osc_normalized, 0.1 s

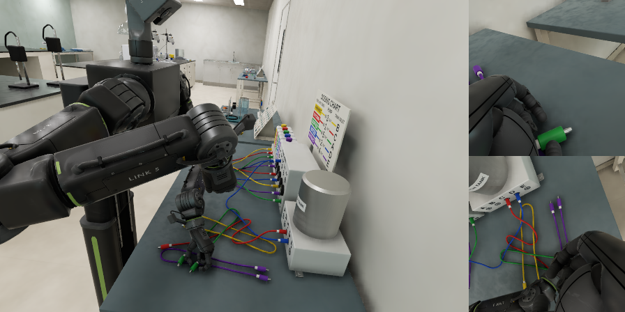R 322 -250 367, -24 92 -32, 42 -19 -89, 11, tips 14 23 90, 15 56 92, 5 36 63, -9 34 55, -18 33 50. L 265 -217 8, -20 -39 -90, -90 44 0, 13, tips 14 -21 91, 14 -57 92, 6 -37 62, -9 -34 56, -18 -33 49. Base. Camera 361 -746 628, -2 91 -41, 99 6 9

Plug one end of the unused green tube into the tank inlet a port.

[0.000, 0.000, 0.000, 0.000, 0.000, 0.000, 0.73, 0.000, 0.000, 0.000, 0.000, 0.000, 0.000, 0.000, 0.000, 0.000, 0.000, 0.000, 0.000, 0.000, 0.000, 0.000, 0.003, -0.004, -0.015, 0.000, 0.000, 0.000, 0.67, 0.000, 0.000, 0.000, 0.000, 0.000, 0.000, 0.000, 0.000, 0.000, 0.000, 0.000, 0.000, 0.000, 0.000, 0.000, 0.000, 0.000, 0.000]
